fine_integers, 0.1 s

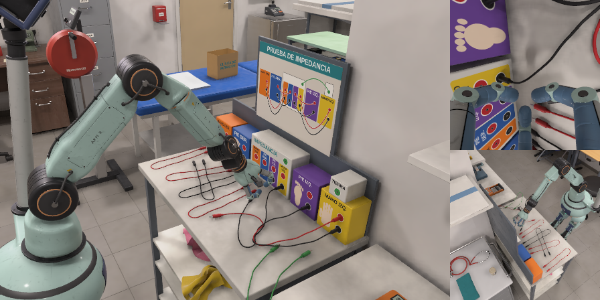R 621 -34 927, 63 0 -77, -66 53 -54, 20, tips 0 -18 133, 16 9 132, -16 9 132. Camera -59 -963 1677, 44 77 -47, 87 -49 1
62145,-3355,92666,-12197,21923,-4412,2048,0,-1826,13270,1555,924,13236,-1586,927,13239

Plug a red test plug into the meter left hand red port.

61748,-3446,92735,-11344,22843,-4336,2039,0,-1808,13195,1568,924,13230,-1601,925,13233
